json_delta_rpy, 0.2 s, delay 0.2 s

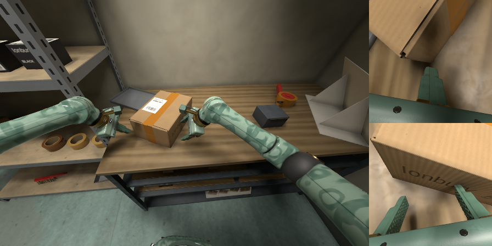R 538 29 67, 25 54 -80, 94 7 35, 79. L 516 290 70, 36 -34 -87, -93 -8 -35, 0. Base. Head 3 45. Camera 154 3 498, 71 4 -71, 5 -100 0

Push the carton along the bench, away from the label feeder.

{"right": {"position": {"x": -0.3, "y": 16.5, "z": 0.8}, "grip": 0.72}, "left": {"position": {"x": -0.9, "y": 22.4, "z": -0.3}}, "base": {"forward": -0.2, "left": -0.2, "turn_left": -0.1}}
